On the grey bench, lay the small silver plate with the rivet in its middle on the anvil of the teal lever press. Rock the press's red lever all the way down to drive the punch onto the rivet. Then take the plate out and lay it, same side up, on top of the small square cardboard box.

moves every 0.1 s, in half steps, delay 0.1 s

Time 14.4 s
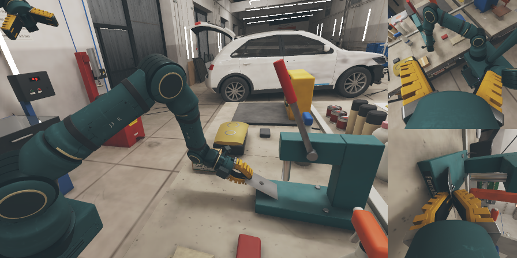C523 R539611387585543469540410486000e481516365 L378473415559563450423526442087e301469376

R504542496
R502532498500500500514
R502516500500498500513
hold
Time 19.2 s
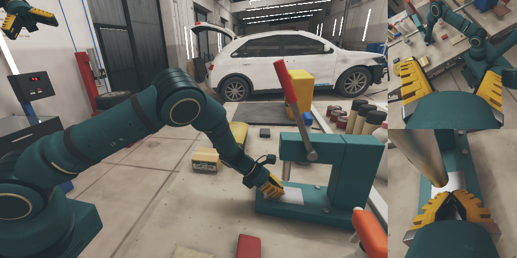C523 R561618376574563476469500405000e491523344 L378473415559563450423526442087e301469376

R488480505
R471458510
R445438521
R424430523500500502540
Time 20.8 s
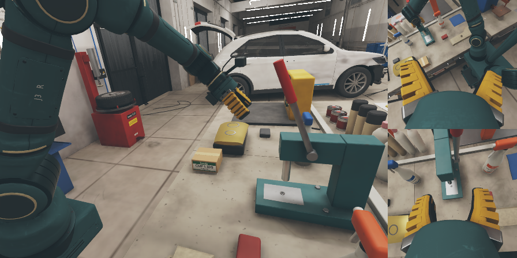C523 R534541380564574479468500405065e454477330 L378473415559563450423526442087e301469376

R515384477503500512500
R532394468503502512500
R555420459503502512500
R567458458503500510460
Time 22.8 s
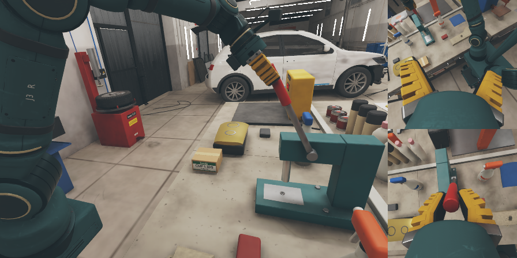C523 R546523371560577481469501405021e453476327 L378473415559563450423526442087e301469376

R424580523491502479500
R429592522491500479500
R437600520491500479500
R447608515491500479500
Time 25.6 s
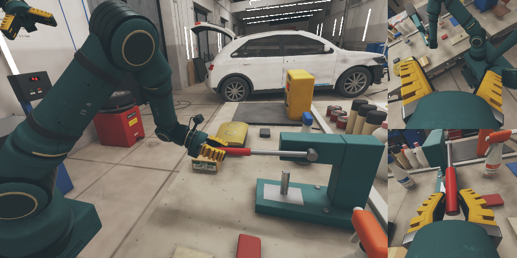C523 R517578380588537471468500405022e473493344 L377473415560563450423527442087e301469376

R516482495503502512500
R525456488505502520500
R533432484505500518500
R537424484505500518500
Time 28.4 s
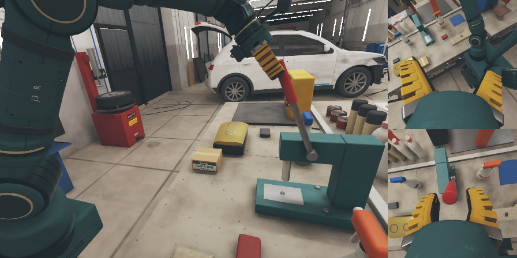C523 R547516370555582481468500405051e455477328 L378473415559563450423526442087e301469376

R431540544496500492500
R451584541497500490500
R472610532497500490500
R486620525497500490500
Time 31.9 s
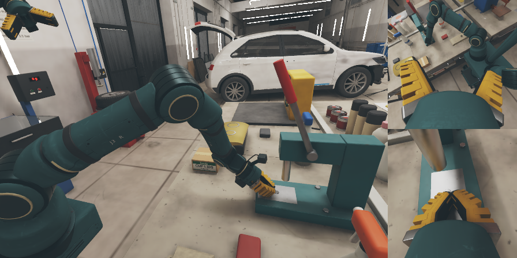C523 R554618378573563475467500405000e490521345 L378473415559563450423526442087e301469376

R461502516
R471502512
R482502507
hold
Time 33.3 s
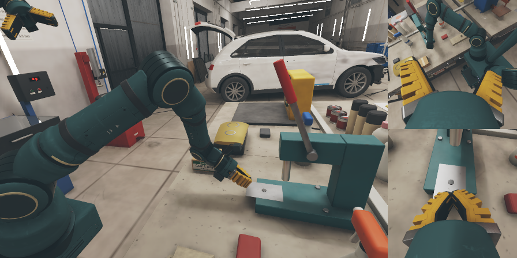C523 R536613386576560475487476404000e486514351 L378473415559563450423526442087e301469376

R481508511447464507500
R485510509445466509522
R488510507447468509500
R490512505447468509500
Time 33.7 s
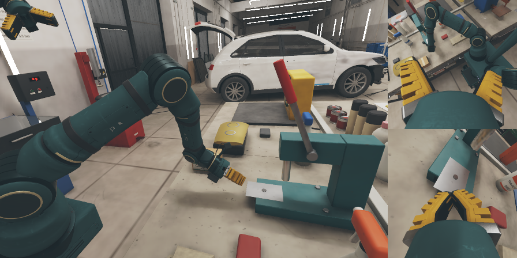C523 R532614389580553472512440421000e484515358 L378473415559563450423526442087e301469376

R494514502445468509500
R500516502445470507500
R502520500445472509500
R506520498447474509500e501524520
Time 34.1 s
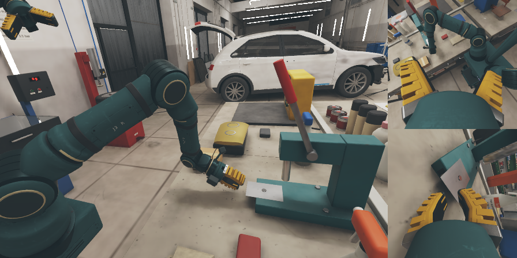C523 R531618389584547471532416456024e482518365 L378473415559563450423526442087e301469376

R506516498459478508500
R506512498472484504500
R502508498484492503500
hold
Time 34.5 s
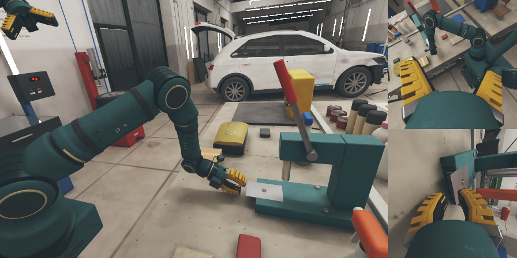C523 R532621389586543471540410485024e482523369 L378473415559563450423526442087e301469376

R500500500
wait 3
R508500498
R518502493
R527502490
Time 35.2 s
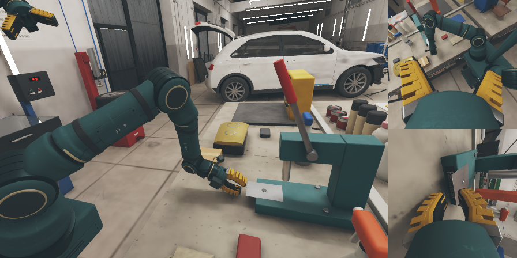C523 R533621389586543471540410486024e483523369 L378473415559563450423526442087e301469376

R531504488500500500476
R529502488
R521502491
R510500497
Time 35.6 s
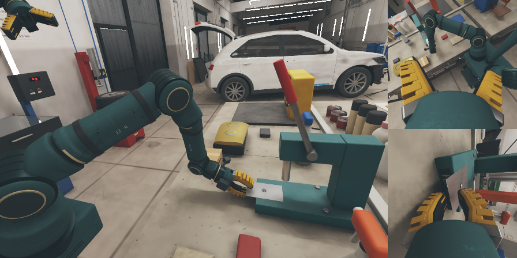C523 R539622386585543471540410486024e484524367 L378473415559563450423526442087e301469376

hold
R500500500
R500496500
R500476500
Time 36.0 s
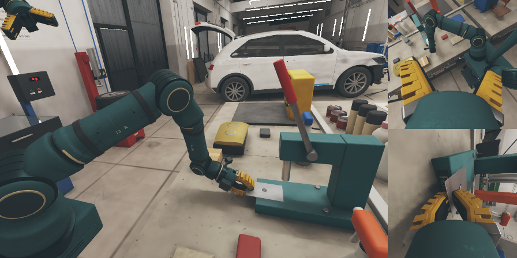C523 R540621386586542471540409486000e484524367 L378473415559563450423526442087e301469376

R496448502
R482418507500494500500
R463400514500488500500
R448412523500476500500
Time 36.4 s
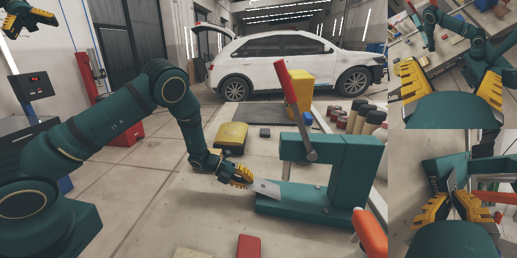C523 R538611386586542473540409487000e481515364 L379473415559563450423526442087e301469376

R442434532500464500500
R444458535500454500500
R448476535500450500500
R452490535500448500500
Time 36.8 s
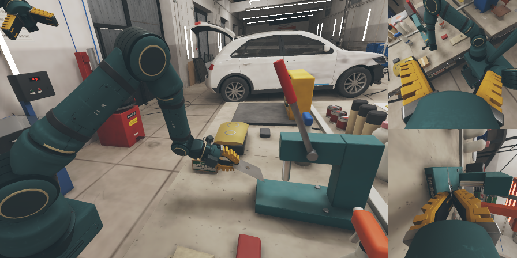C523 R527596392590543494543410497000e473500358 L378473415559563450423526442087e301469376

R456496535500448498500
R456500533500448500500
R458500531500448500500
R456498533500448500500
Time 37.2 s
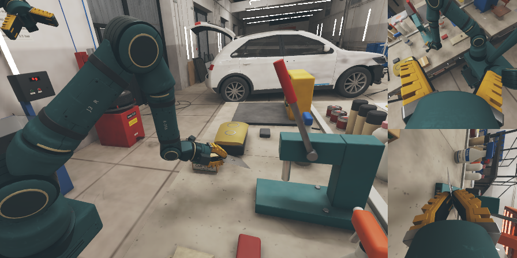C523 R517595400586543528540409513000e471496354 L378473415559563450423526442087e301469376

R458498533500448500500
R458498533500448500500
R458500533502448500500
R458500533502448500500
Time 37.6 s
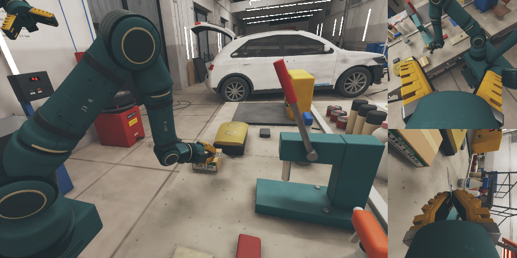C523 R507594407570543557533410527000e471494349 L378473415559563450423526442087e301469376

R460500536500448500500
R463502540500448500500
R471506542500454500500
R487512547500462500500
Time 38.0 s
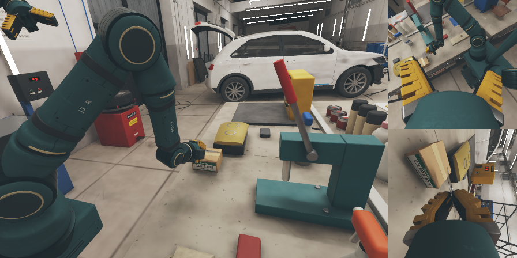C523 R498594414544542579520409537000e473494346 L378473415559563450423526442087e301469376

R503516544500474500500
R508512529
hold
R500498500
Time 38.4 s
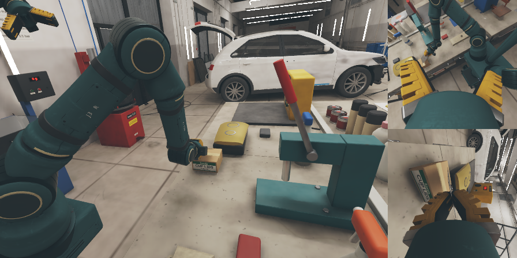C523 R497597423527542586513409540000e476498347 L378473415559563450423526442087e301469376

R500498498500500500500
hold
hold
R502514504
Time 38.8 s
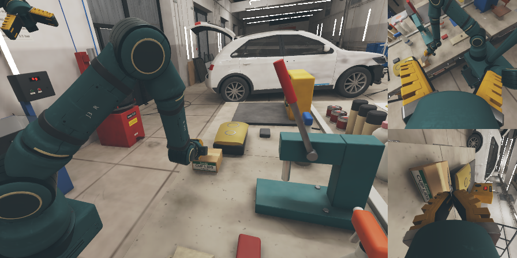C523 R497597423527542586513409541000e476498347 L378473415559563450423526442087e301469376

R504532506
R505552510
R507562510
R505562510
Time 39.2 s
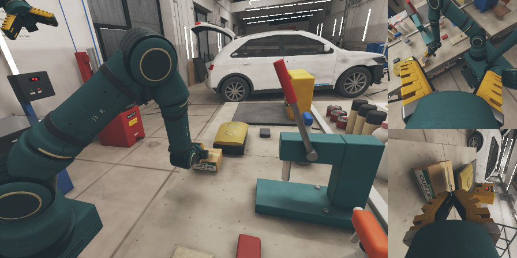C523 R498603424527542586513409541000e479504350 L378473415559563450423526442087e301469376

R504556506
R502544504
R502530502500500500514
R500516500500500500513
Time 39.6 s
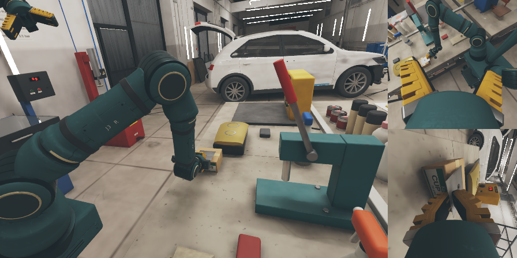C523 R499614426527542587513409540000e485514355 L378473415559563450423526442087e301469376

R500506500
hold
hold
hold
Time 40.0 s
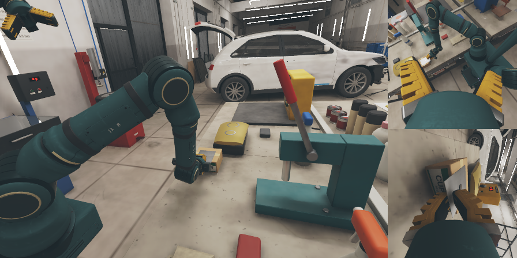C523 R499617426527542587512409540016e485516355 L378473415559563450423526442087e301469376

hold
hold
R500500498
R497500490
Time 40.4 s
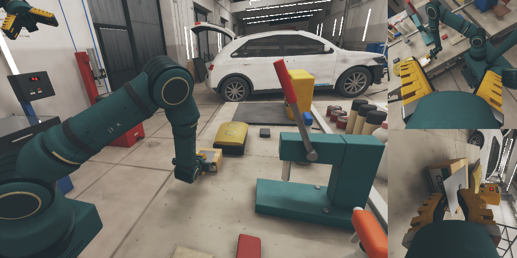C523 R499617426527542587513409540021e485516355 L378473415559563450423526442087e301469376

R493500478
R488500465
R486502459
R492510473
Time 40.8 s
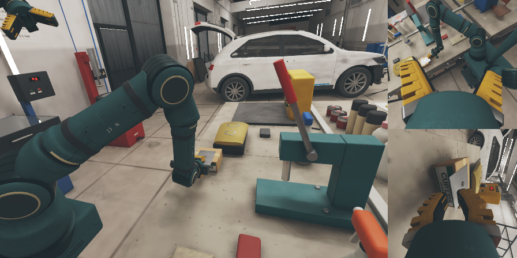C523 R497617420527542587513409540021e486515353 L378473415559563450423526442087e301469376

R498520494
R507516520
R512506535
R510500535
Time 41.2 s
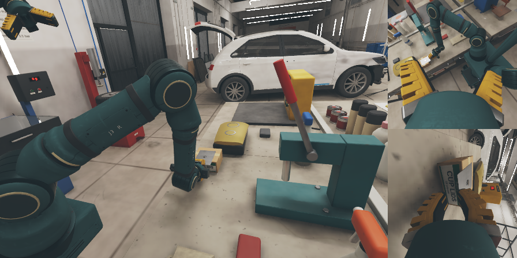C523 R497619421527542587513409540021e487518353 L378473415559563450423526442087e301469376

R508500527
R505500514
hold
hold
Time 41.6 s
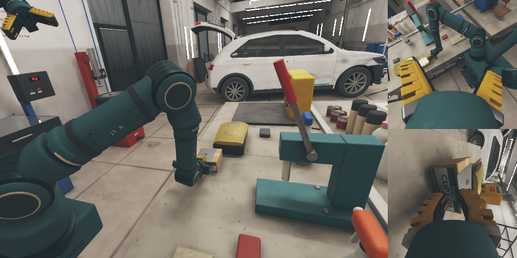C523 R499619426527542587513409540021e486519356 L378473415559563450423526442087e301469376

hold
R493492480
R488480461
R489450457
R490422465500500500540
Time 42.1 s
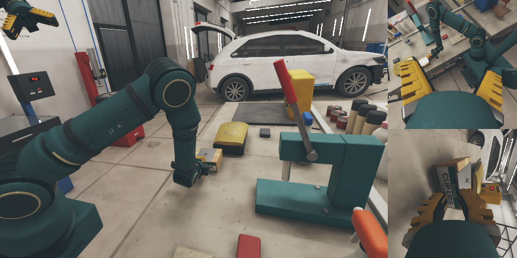C523 R497617421527542587513409540021e486516353 L378473416559563450423526442087e301469376

R491408477500500500540
R493406484500500500540
R497424490500500500540
R498446494500500500540
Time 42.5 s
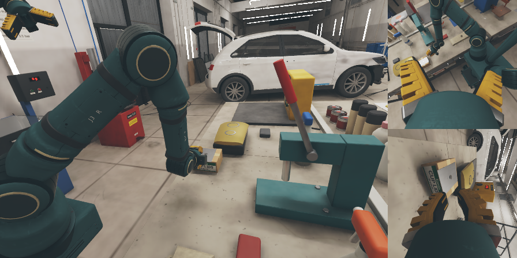C523 R496599416527542587513409540021e478499344 L378473415559563450423526442087e301469376

R500472498500500500540
R500492500500500500526
hold
hold
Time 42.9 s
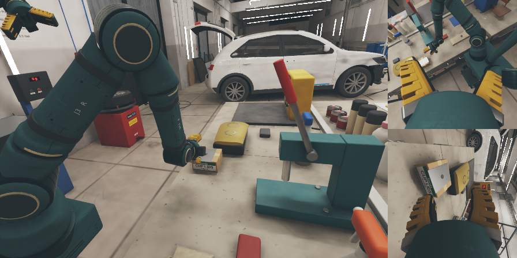C523 R495592415527542586513409540062e473493341 L378473415559563450423526442087e301469376

hold
hold
hold
hold
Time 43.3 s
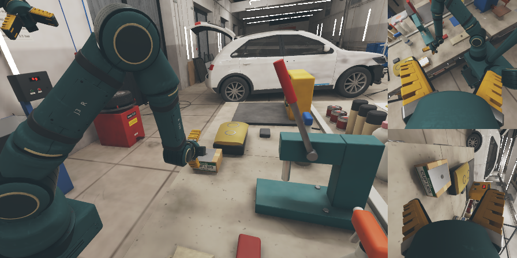C523 R495592415527542586513409540087e473493341 L378473415559563450423526442087e301469376

hold
hold
hold
hold
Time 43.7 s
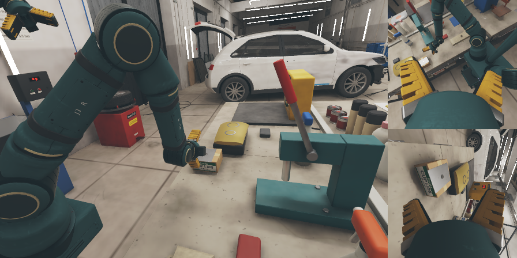C523 R495592415527542586513409540087e473493341 L378473415559563450423526442087e301469376

hold
hold
hold
hold
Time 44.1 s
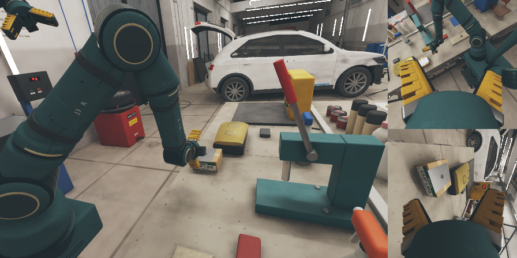C523 R495592415527542586513409540087e473493341 L378473415559563450423526442087e301469376

done
